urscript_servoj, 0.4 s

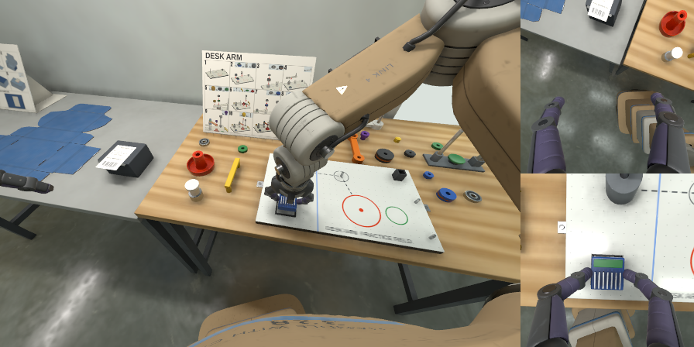R joints 115 8 -117 119 -70 -4 -49, 370 -155 878, 27 -11 -96, -39 -92 0, 44, tips 0 -30 146, 0 31 146. L joints 162 53 -129 125 -77 27 -115, 356 357 1079, 30 0 -96, 0 -100 0, 126, tips 0 75 146, 0 -74 147. Torso joints 455. Base. Head -13 49. Camera 101 -16 1321, 64 -15 -75, -22 -98 0
servoj([2.0036, 0.1345, -2.0443, 2.0818, -1.2187, -0.0746, -0.8592]) # right
rq_move(166) # right
set_thumb([0.000, -0.030, 0.146]) # right
set_index([0.000, 0.031, 0.146]) # right
servoj([2.8203, 0.9184, -2.2531, 2.1814, -1.3525, 0.4708, -2.0154]) # left
rq_move(0) # left
set_thumb([0.000, 0.075, 0.146]) # left
set_index([0.000, -0.074, 0.147]) # left
set_torso([0.455])
set_base([0.000, 0.000, 0.0000])
set_head([-0.2219, 0.8494])

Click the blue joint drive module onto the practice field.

servoj([1.9595, 0.1167, -2.0680, 2.0604, -1.2098, -0.1151, -0.8528]) # right
rq_move(196) # right
set_thumb([0.000, -0.012, 0.141]) # right
set_index([0.000, 0.003, 0.138]) # right
